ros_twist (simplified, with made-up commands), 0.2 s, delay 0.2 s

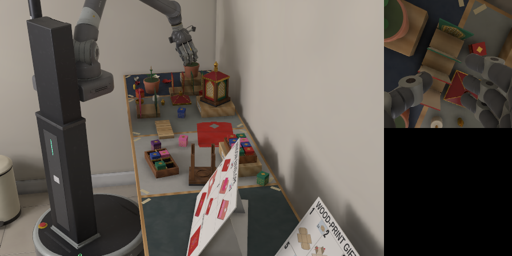R 681 -40 204, 22 -14 -97, -28 -96 8, 40, tips 0 -33 176, 30 30 178, 0 30 178, -30 30 178. Base. Camera -1173 -1860 1087, 64 62 -45, 69 -72 0

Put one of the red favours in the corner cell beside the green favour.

twist: {linear: {x: 0.008, y: -0.042, z: -0.002}, angular: {x: 0.03, y: 0.03, z: -0.26}}
gripper: {position: 0.040}
thumb: {thumb_x: 0.000, thumb_y: 0.000, thumb_z: 0.000}
index: {index_x: 0.000, index_y: 0.000, index_z: 0.000}
middle: {middle_x: 0.000, middle_y: 0.000, middle_z: 0.000}
ring: {ring_x: 0.000, ring_y: 0.000, ring_z: 0.000}
cmd_vel: {linear: {x: 0.000, y: 0.000}, angular: {z: 0.00}}
